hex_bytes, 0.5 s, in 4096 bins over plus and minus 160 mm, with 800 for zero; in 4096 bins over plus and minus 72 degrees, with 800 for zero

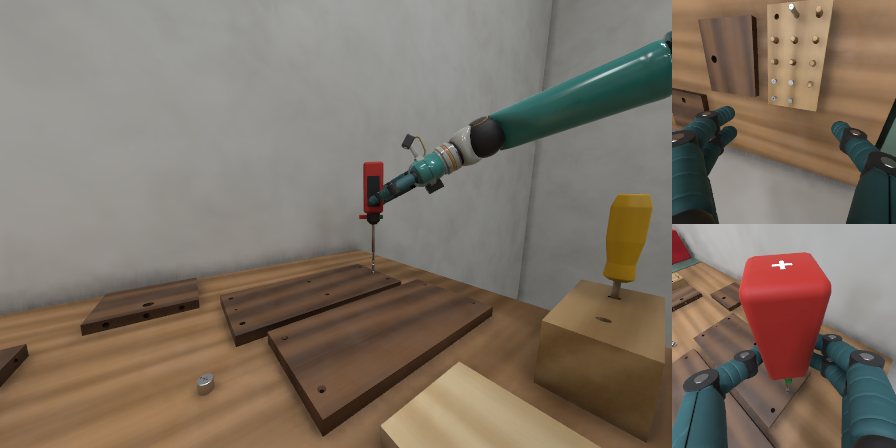R 86 15 493, -84 51 19, 23 0 97, 35, tips 0 -24 144, 12 27 147, -12 28 147. L -552 68 114, 27 94 19, -78 33 -54, 101, tips 0 59 145, 12 -58 147, -12 -58 147. Base. Camera 197, 0 14 99, 100 0 0

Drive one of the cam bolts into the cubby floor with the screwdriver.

7F07FA80A800800800D67800800800800800800800800800800800800800800800342800800800800800800800800800800800800
